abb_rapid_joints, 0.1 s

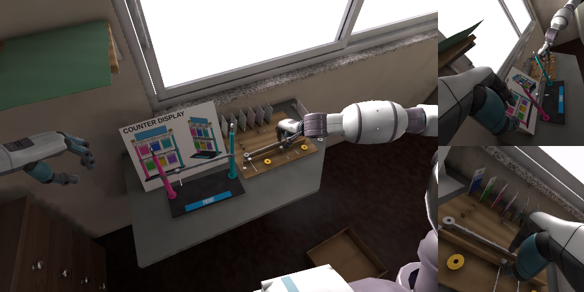R joints 106 47 -98 112 37 -62 74, 734 -112 71, 4 0 -100, 99 13 4, 12, tips 21 35 153, 23 81 155, 9 54 93. L joints 119 104 -74 105 128 -71 -45, 508 584 419, 15 -14 -98, -69 70 -21, 24, tips 21 -35 153, 30 -80 155, 6 -80 155. Torso joints 429. Base. Camera 132 279 865, 63 -9 -77, -21 -98 -5
T_ROB_R: MoveAbsJ [105.6,46.5,-97.8,112.3,36.8,-62.2,73.8], vmax, fine, tool0;
T_ROB_R: g_MoveTo 12.0;
T_ROB_R: Set_thumb [21.3,35.3,153.4];
T_ROB_R: Set_index [23.2,81.1,155.4];
T_ROB_R: Set_middle [8.7,54.2,92.9];
T_ROB_L: MoveAbsJ [119.5,104.3,-73.6,105.0,127.6,-71.0,-44.6], vmax, fine, tool0;
T_ROB_L: g_MoveTo 24.5;
T_ROB_L: Set_thumb [21.5,-35.3,153.3];
T_ROB_L: Set_index [30.0,-80.4,154.8];
T_ROB_L: Set_middle [6.2,-80.0,154.7];
Set_torso [429.0];
Set_base [0.0,0.0,0.0];

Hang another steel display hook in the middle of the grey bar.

T_ROB_R: MoveAbsJ [104.2,46.1,-97.8,111.6,35.3,-62.0,74.8], vmax, fine, tool0;
T_ROB_R: g_MoveTo 12.2;
T_ROB_R: Set_thumb [21.8,34.6,153.5];
T_ROB_R: Set_index [23.2,81.0,155.3];
T_ROB_R: Set_middle [8.7,54.3,93.1];
T_ROB_L: g_MoveTo 24.7;
T_ROB_L: Set_thumb [21.8,-35.1,153.0];
T_ROB_L: Set_index [30.0,-80.6,154.8];
T_ROB_L: Set_middle [6.3,-79.9,154.7];
